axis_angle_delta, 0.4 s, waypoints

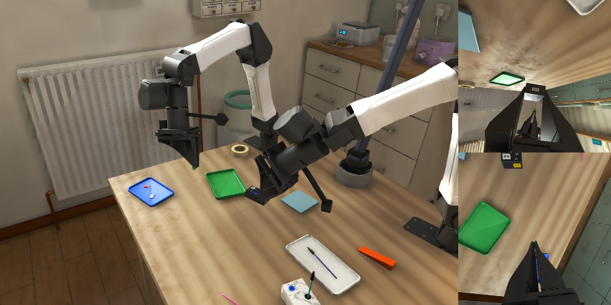R 426 -213 133, 19 28 -94, 85 42 30, 3. L 347 -33 90, 31 -64 -70, 95 28 17, 34. Camera 856 426 617, -56 -66 -51, -76 65 0

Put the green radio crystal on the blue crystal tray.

right position: 5.1 -10.3 -5.5; rotation: -0.92 -0.35 -0.16 24.6; gripper: 0.0
left position: -2.0 -13.6 -0.6; rotation: 0.20 0.36 -0.91 22.5; gripper: 2.4
